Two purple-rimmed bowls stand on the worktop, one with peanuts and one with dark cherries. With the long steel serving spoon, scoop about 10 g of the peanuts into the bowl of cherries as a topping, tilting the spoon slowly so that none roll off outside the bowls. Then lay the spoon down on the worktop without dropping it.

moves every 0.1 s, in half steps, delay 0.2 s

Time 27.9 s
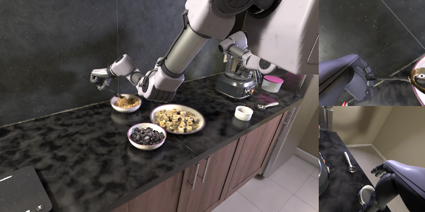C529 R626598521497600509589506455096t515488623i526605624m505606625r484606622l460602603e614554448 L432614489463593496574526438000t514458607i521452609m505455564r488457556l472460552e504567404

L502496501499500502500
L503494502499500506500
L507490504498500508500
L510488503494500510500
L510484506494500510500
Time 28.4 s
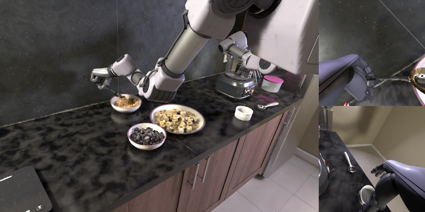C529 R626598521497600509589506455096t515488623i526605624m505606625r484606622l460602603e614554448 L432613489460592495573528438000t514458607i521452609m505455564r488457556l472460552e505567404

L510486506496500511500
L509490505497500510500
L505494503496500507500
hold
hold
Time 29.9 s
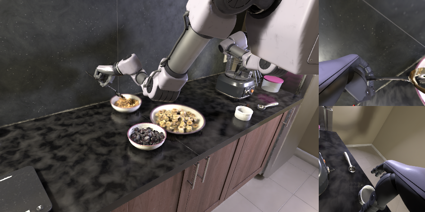C529 R626598521497600509589506455096t515488623i526605624m505606625r484606622l460602603e614554448 L435610490453588491571531437000t514458607i521452609m505455564r488457556l472460552e508568405

L485516494512500475500
L485520494513500473500
L485522494513500470500
L488524493514500469500
L491520495514500471500
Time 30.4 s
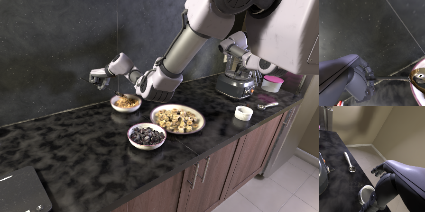C529 R626599521497600509589506455096t515488623i526605624m505606625r484606622l460602603e614554448 L432615489472596500576522439000t514458607i521452609m505455564r488457556l472460552e503567403

L494520494512500475500
L497518489510500478500
L500516479509502480500
L505514464508504482500
L511514449510506483500
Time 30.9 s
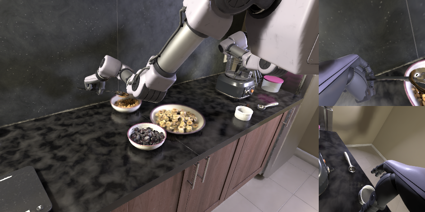C529 R626598521497600509589506455096t515488623i526605624m505606625r484606622l460602603e614554448 L431621487495599511580510441000t514458607i521452609m505455564r488457556l472460552e497566400

L518514437508508482500
L524514426507510483500
L527512421507510483500
L529512418506510485500
L529510422505510487500
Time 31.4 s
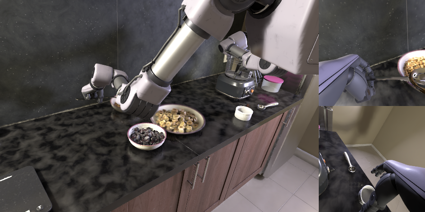C529 R626598521497600509589506455096t515488623i526605624m505606625r484606622l460602603e614554448 L436624472511598518577503436000t514458607i521452609m505455564r488457556l472460552e491568380

L530510425504510489500
L528508428503510490500
L525508433502510492500
L527508433501510494500
L530510427501510494500
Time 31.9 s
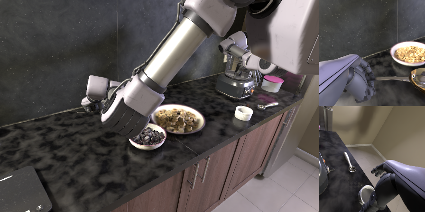C529 R626599521497600509589506455096t515488623i526605624m505606625r484606622l460602603e614554448 L444627452521596520571499430000t514458607i521452609m505455564r488457557l472460552e486564354

L530510425501510494500
L528508428501510494500
L527506437500508496500
L525506445500508496500
L516504461
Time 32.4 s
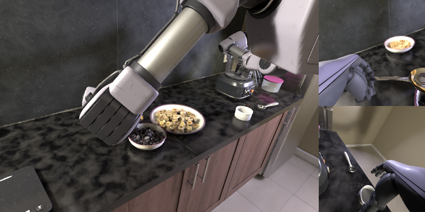C529 R626599521497600509589506455096t515488623i526605624m505606625r484606622l460602603e614554448 L452629434527594519565497424000t514458607i521452609m505455564r488457557l472460552e481554335

L511502474501504498500
hold
L502500497
hold
hold
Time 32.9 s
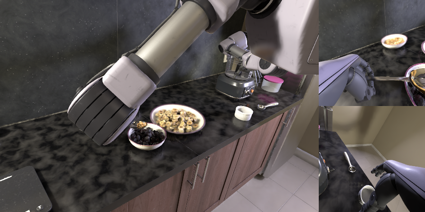C529 R626599521497600509589506455096t515488623i526605624m505606625r484606622l460602603e614554448 L456630426529594518562496421000t514458607i521452609m505455564r488457557l472460552e479548328

hold
L500500500
hold
L498498499499500502500
L498494499498500503500
L498490499498500508500
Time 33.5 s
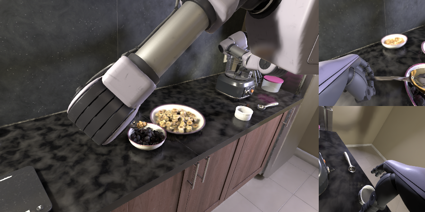C529 R626598521497600509589506455096t515488623i526605624m505606625r484606622l460602603e614554448 L456630426529594518562496421000t514458607i521452609m505455564r488457557l472460552e479548328

L497484501498498515500
L497478501497498521500
L498474499496498523500
L498472499497498526500
L500470500495498529500
